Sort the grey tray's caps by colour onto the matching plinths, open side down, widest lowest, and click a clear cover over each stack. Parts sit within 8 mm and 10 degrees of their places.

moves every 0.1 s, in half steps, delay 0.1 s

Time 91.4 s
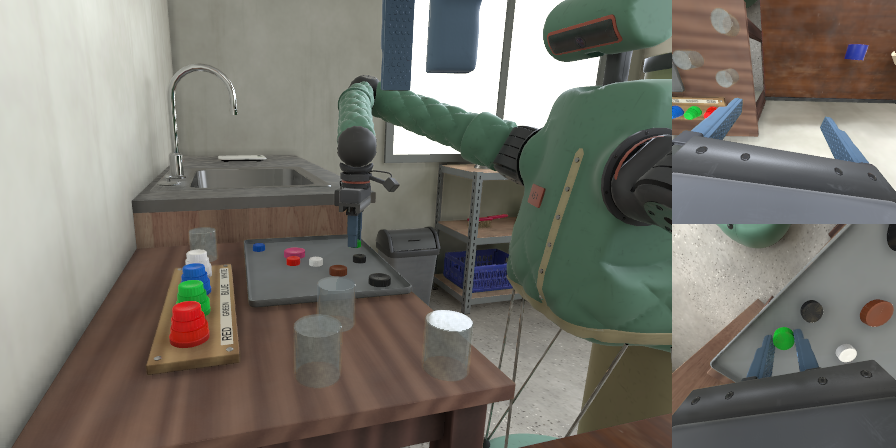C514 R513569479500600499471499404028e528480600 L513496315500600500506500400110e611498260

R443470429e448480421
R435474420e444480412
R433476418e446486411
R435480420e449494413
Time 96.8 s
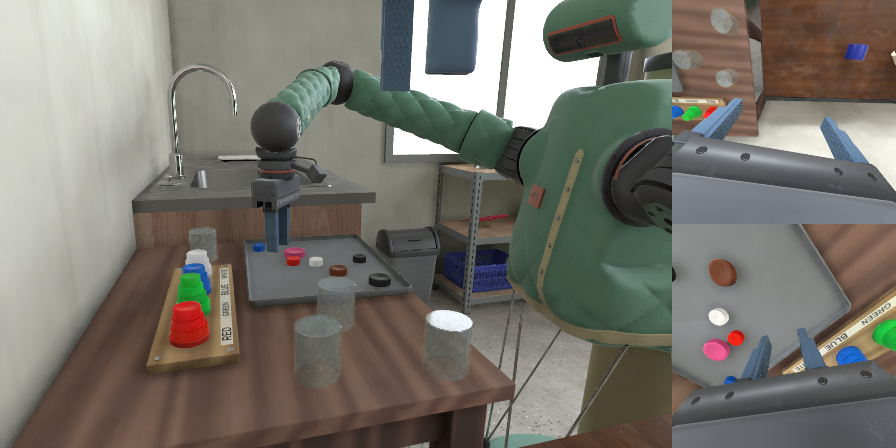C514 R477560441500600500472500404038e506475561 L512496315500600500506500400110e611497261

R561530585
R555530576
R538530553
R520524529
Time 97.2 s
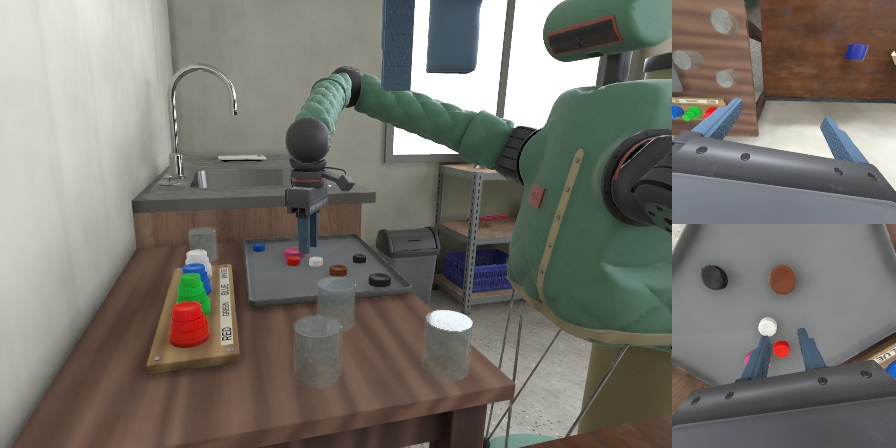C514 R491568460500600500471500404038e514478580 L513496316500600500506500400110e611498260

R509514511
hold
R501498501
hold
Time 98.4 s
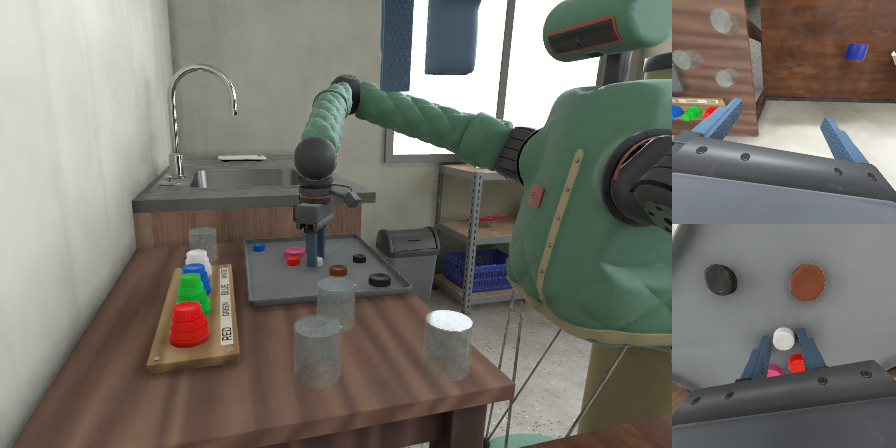C514 R492575462500600500471500404038e513482581 L513496315500600500506500400110e611498261

hold
hold
hold
hold
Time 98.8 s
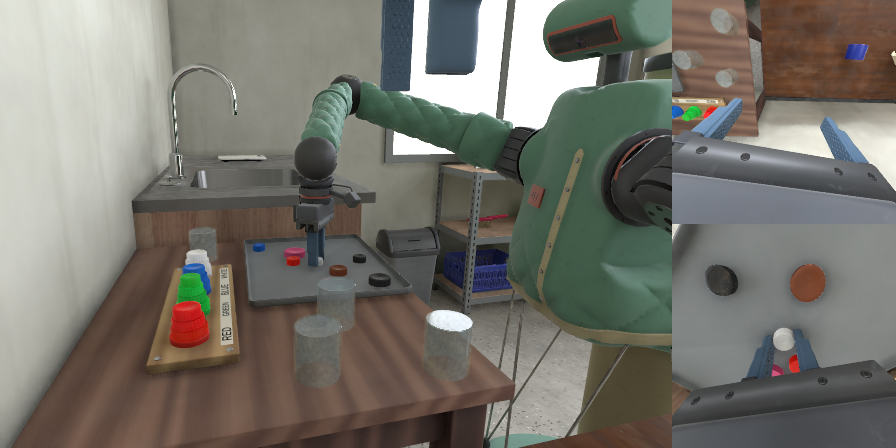C514 R492575462500600500471500404028e513482581 L513496315500600500506500400110e611498261

hold
R501496501499500501495
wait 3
R501484501e498490490
R497468500
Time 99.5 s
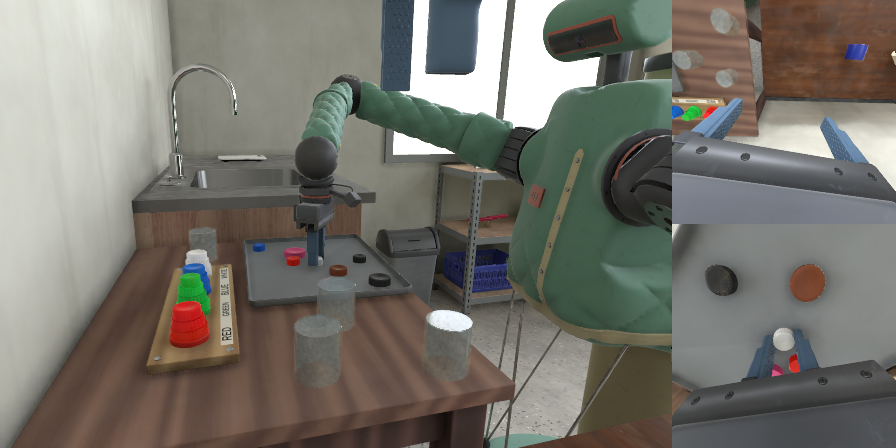C514 R492575462500600500472500404028e513481581 L513496315500600500506500400110e611498260

R480458493
R458458481
R435460471
R417462463e473494446
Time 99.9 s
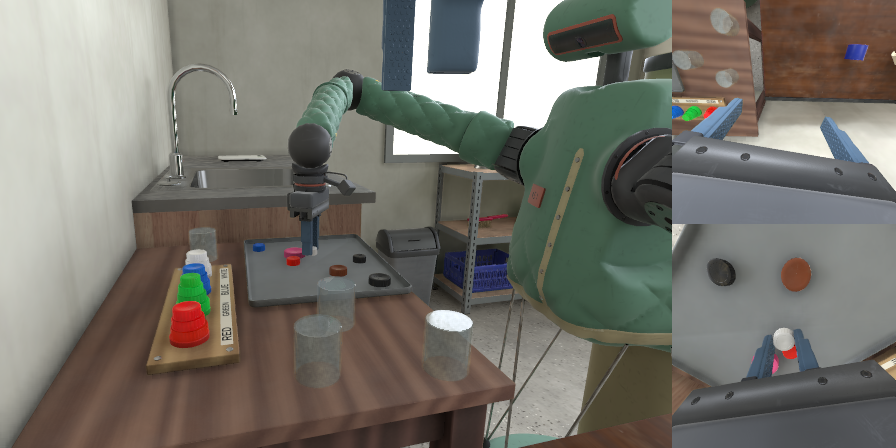C514 R488568460500600500472500404028e513478579 L513496315500600500506500400110e611498260

R410466459e470496438
R409468458e468500434
R412472461
R409476461
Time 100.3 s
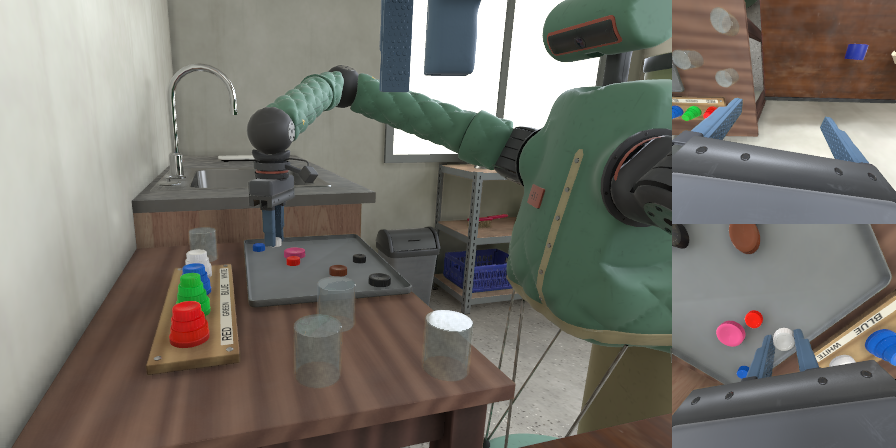C514 R469561451501600500472500404028e508477569 L512496315500600500506500400110e611498261

R407480459
R410484459e465514423
R417490460e468514422
R425496464e471520428
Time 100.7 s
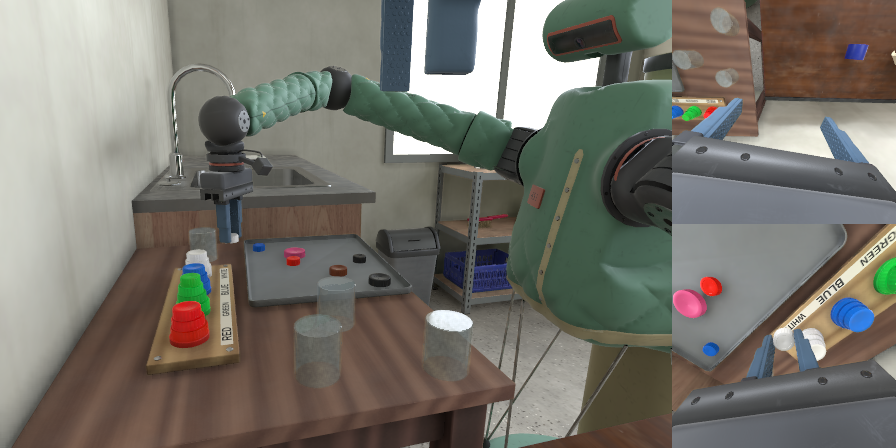C514 R450557443501600500471500404028e502479556 L512496315500600500506500400110e611498261

R449508479
R474510490
R493508499
hold
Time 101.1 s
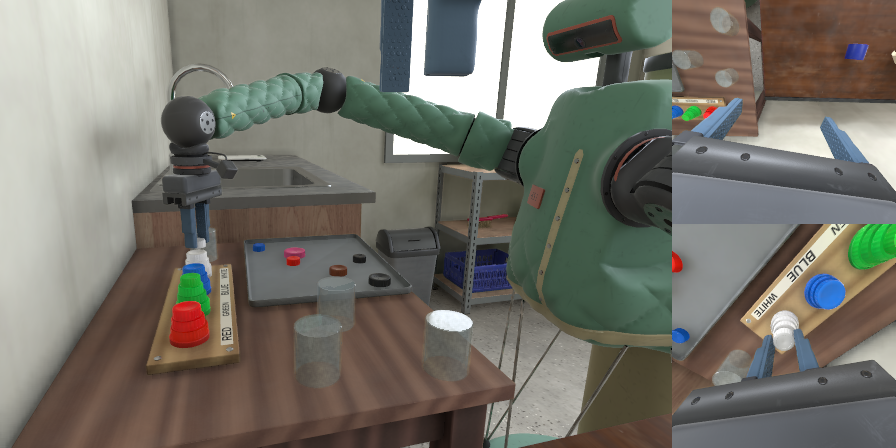C514 R438559437500600500471500404028e499481547 L512496315500600500506500400110e611498261

R503498503
hold
hold
R501502501
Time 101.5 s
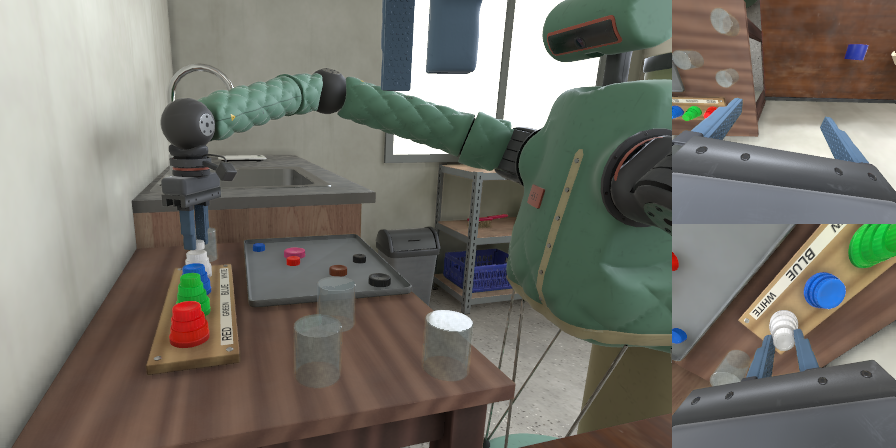C514 R438559437500600500472500404028e499481547 L513496315500600500506500400110e611498261

R503506503
R503506503
R501502501500500500510
hold
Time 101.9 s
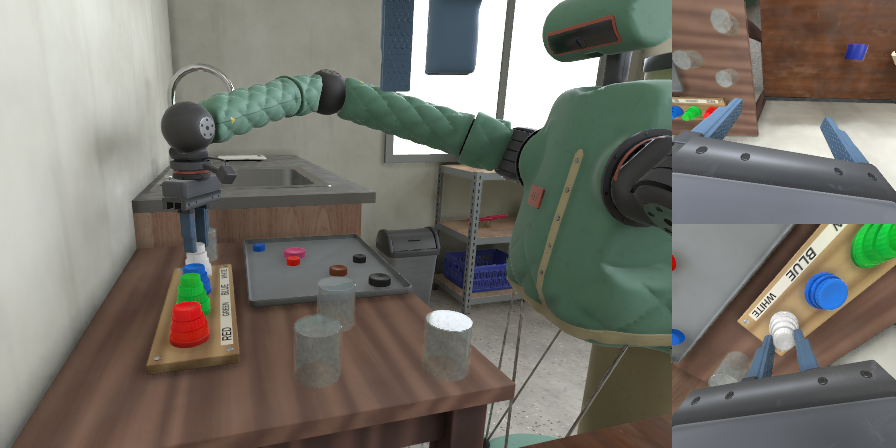C514 R438560437500600500472500404028e498482547 L513496315500600500506500400110e611498261

hold
hold
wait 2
R503480503
R505464507
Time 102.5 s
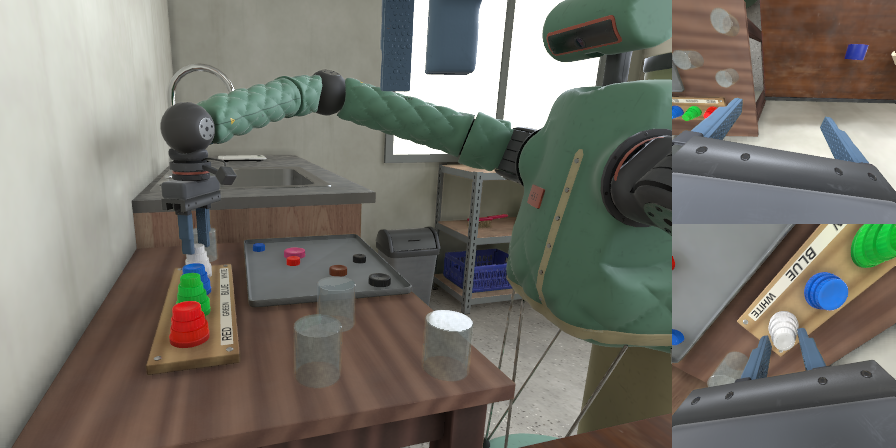C514 R438560437500600500472500404038e498482547 L513496315500600500506500400110e611498261

R513464528
R523476555
R533492583e522496565
R539506600e528500579
